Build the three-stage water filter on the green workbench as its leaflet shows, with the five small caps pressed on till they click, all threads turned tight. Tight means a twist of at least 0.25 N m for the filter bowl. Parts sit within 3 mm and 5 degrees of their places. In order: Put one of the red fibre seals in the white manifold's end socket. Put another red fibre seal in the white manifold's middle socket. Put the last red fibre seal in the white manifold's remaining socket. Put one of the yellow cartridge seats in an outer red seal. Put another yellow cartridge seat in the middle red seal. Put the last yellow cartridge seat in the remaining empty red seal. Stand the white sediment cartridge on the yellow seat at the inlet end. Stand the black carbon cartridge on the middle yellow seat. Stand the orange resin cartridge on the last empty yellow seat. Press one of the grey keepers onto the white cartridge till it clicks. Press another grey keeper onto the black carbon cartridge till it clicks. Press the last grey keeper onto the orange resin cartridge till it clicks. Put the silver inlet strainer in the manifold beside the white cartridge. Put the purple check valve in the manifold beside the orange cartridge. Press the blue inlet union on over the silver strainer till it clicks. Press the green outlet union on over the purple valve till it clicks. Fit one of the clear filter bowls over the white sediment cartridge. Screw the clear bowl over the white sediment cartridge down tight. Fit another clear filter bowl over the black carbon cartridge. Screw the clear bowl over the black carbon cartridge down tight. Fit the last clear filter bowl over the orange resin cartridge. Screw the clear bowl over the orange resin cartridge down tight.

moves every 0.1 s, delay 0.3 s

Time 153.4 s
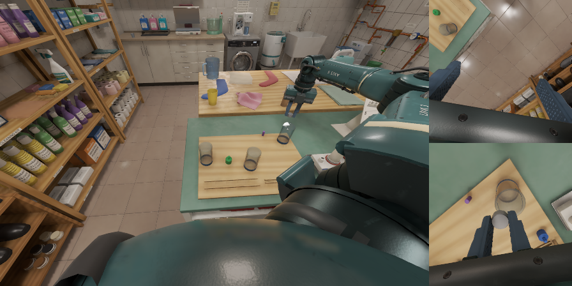C546 R593600392499600499593501464023e604538319 L441502307500600501418501443110e428474238 E466546

hold
hold
hold
hold
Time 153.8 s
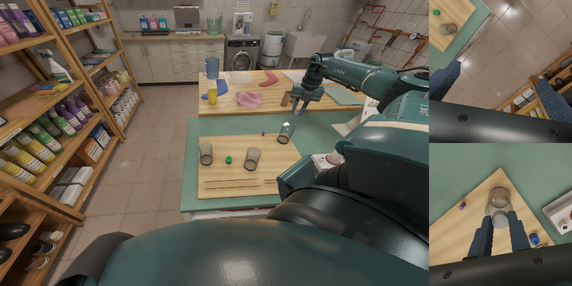C546 R597599393499600499593500464023e604538319 L441502307500600501418501443110e428474238 E466546

hold
R500501500
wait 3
B499498497
B497493487
B494485473
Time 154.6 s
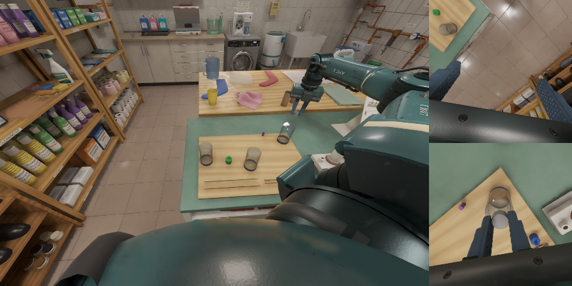C546 R597600393499600499593500464023e604538320 L441502307500600501418500443110e428474238 E466546

B492478460
B489473451
B487470444
B486468442
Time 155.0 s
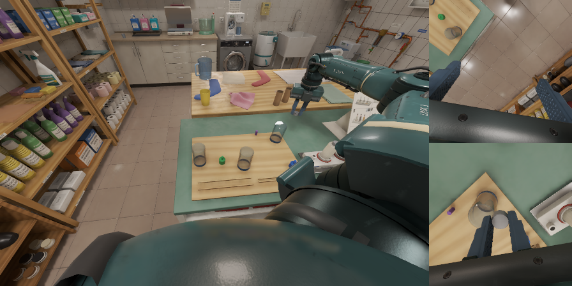C546 R598599393500600499593500464023e602538321 L441502307501600501418501443110e427474237 E466546

B487469443
B489472448
B491477456
R498499500500500499500 B493482467
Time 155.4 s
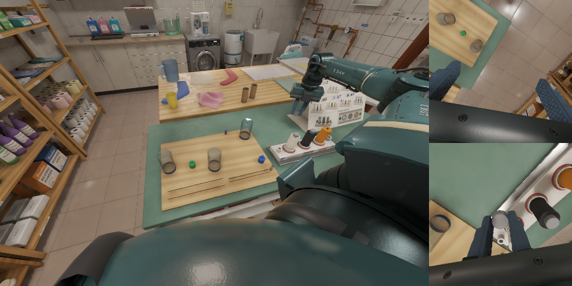C546 R597599393499600499593500464023e600538321 L441502307500600501418500443110e426474236 E466546

B495489480
hold
hold
hold
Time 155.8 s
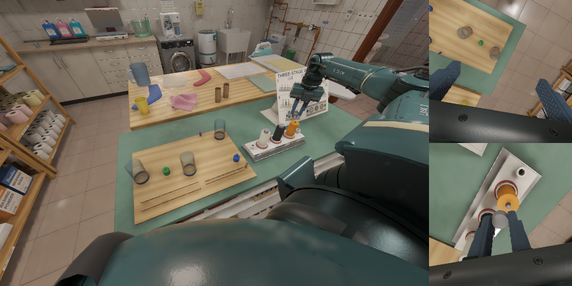C546 R597600393499600499593500464023e602538320 L441502307500600500418500443110e427474237 E466546

hold
hold
hold
hold
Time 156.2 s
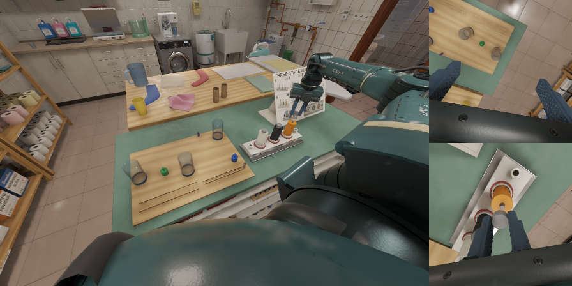C546 R597599393500600499593500464023e604538320 L441502307500600501418501443110e428474238 E466546

hold
hold
R501509499
R502516499
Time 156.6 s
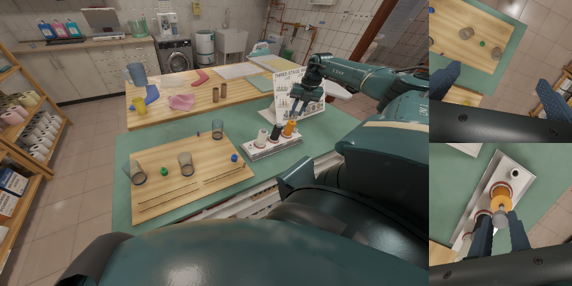C546 R597600393500600499593500464023e604538320 L441502307500600501418501443110e428474238 E466546

R502518499500500501500
R501515499
R500510500
R500506500
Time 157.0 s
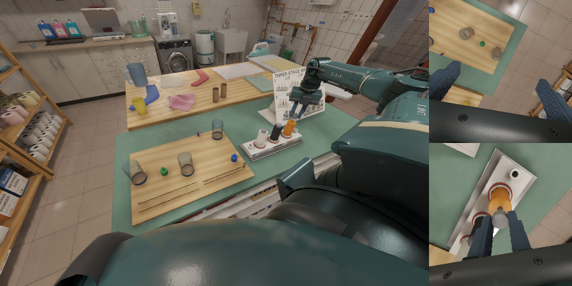C546 R598605392499600499593500464023e603539320 L441502307500600501418501443110e428474238 E466546

R500505500
R500505500
R500503500
hold
